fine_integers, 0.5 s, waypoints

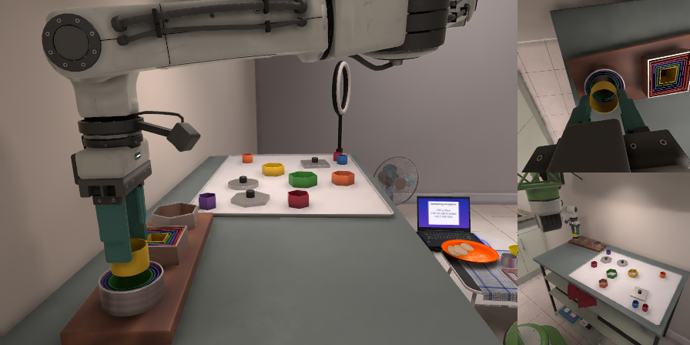R 728 471 101, 0 0 -100, 27 -96 0, 46. Base. Camera 446 818 289, 29 -92 -25, -96 -29 -3
72821,47066,10061,31084,4337,-14,4587,0,0,0

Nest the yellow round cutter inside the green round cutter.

72976,47010,8966,31099,4349,8,4004,-2,-14,-2
